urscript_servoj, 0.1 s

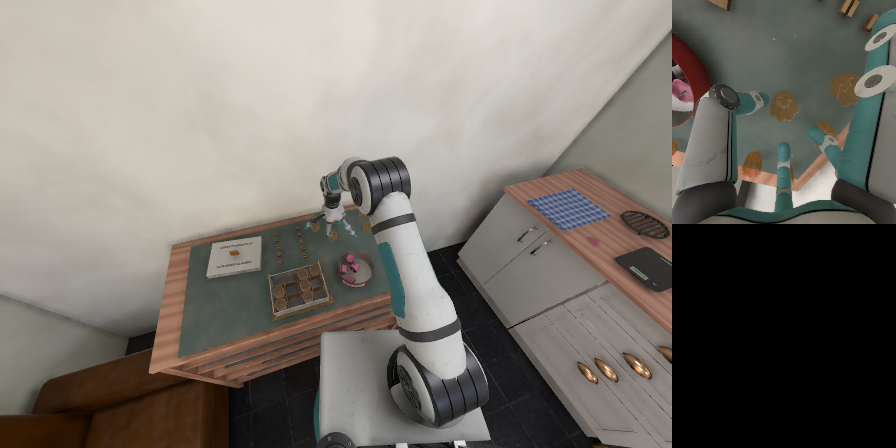R joints -17 53 81 0 46 31, 660 178 103, 0 1 -100, 97 -26 0, 66, tips 0 -41 146, 112 -36 130, 24 34 147, -24 33 146, -111 -36 131. Torso joints 838. Base. Camera 22 180 900, 64 -2 -77, -3 -100 0
servoj([-0.2901, 0.9168, 1.4207, 0.0065, 0.7978, 0.5480])
rq_move(149)
set_thumb([0.000, -0.041, 0.146])
set_index([0.112, -0.036, 0.130])
set_middle([0.024, 0.034, 0.147])
set_ring([-0.024, 0.033, 0.146])
set_little([-0.111, -0.036, 0.131])
set_torso([0.838])
set_base([0.000, 0.000, 0.0000])

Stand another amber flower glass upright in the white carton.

servoj([-0.2905, 0.9172, 1.4201, 0.0049, 0.7980, 0.5496])
set_index([0.112, -0.036, 0.129])
set_little([-0.114, -0.037, 0.128])
set_base([0.000, -0.001, 0.0000])
